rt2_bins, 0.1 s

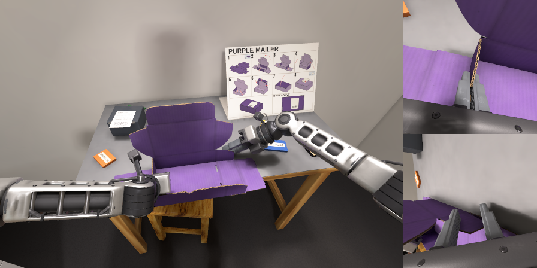R 527 -173 817, 18 75 -64, 22 -67 -71, 34. L 459 87 806, 69 1 -72, 1 -100 0, 3. Base. Camera 122 -12 1298, 72 -11 -69, -15 -99 0

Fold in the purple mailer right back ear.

0 118 129 128 116 119 124 177 128 128 128 128 128 128 255 128 128 128
